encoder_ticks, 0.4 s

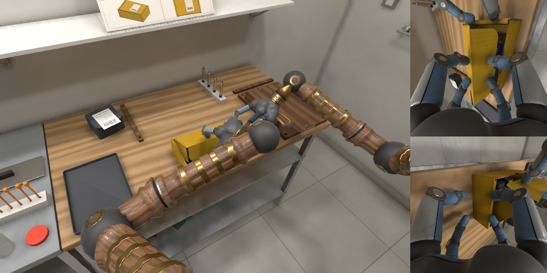R joints 58 44 -69 98 82 -88 -14, 676 -180 918, 4 69 -73, 72 48 49, 77, tips 0 -47 179, 47 0 179, 1 49 179, -48 0 179. L joints 27 58 -90 126 17 -104 124, 638 -33 991, 69 -3 -72, -54 -68 -49, 65, tips 0 42 179, 42 0 179, 0 -42 179, -42 2 179. Torso joints 345. Base. Camera 164 308 1607, 60 -36 -72, -49 -87 3
2712,2553,1258,3161,2985,1044,1885,77,0,-47,179,47,0,179,1,49,179,-48,0,179,2357,2710,1018,3485,2244,863,3456,65,0,42,179,42,0,179,0,-42,179,-42,2,179,345,0,0,2048

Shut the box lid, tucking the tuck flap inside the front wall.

2707,2556,1252,3159,2976,1041,1895,62,0,-48,179,49,-3,180,-9,39,177,-47,0,179,2377,2684,970,3489,2203,880,3468,64,0,42,179,42,0,179,0,-42,179,-45,0,180,344,0,0,2048
